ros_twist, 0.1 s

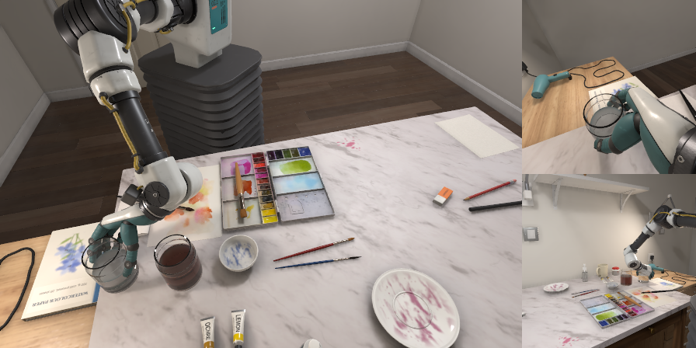R 316 -689 56, 12 -70 -71, -99 -17 0, 70, tips 15 6 125, 21 90 125, 4 91 125, -13 87 121, -27 84 111. Camera 747 -756 577, -41 58 -70, 84 54 -5

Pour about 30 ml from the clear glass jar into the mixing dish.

twist: {linear: {x: 0.000, y: 0.000, z: 0.000}, angular: {x: 0.00, y: 0.00, z: 0.00}}
gripper: {position: 0.055}
thumb: {thumb_x: 0.004, thumb_y: 0.012, thumb_z: -0.008}
index: {index_x: 0.000, index_y: -0.015, index_z: -0.008}
middle: {middle_x: -0.002, middle_y: -0.023, middle_z: 0.001}
ring: {ring_x: 0.000, ring_y: 0.000, ring_z: 0.000}
little: {little_x: 0.010, little_y: -0.010, little_z: 0.003}
